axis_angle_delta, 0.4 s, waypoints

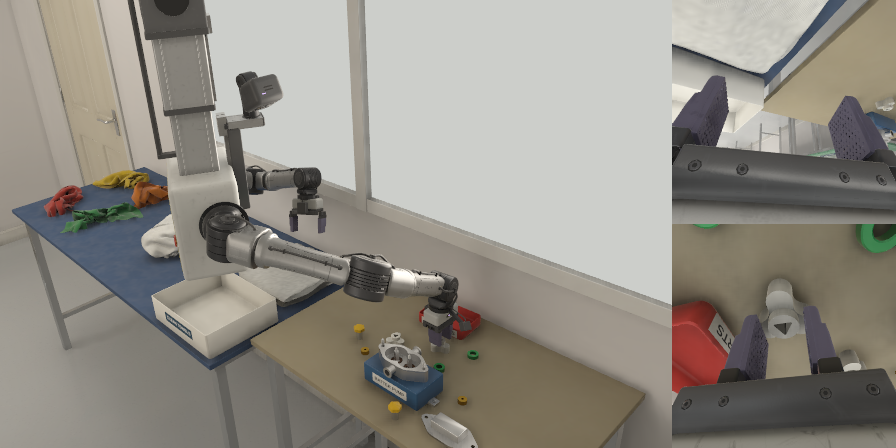R 595 -304 42, 0 0 -100, -87 -49 0, 36. L 326 221 190, -13 -32 -94, 79 -61 9, 94. Base. Camera -3 -1705 1173, 19 87 -45, 97 -25 -6

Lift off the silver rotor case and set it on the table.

right position: -1.2 -1.0 6.2
left position: 0.0 -0.1 0.0
base: 0.0 0.0 0.0
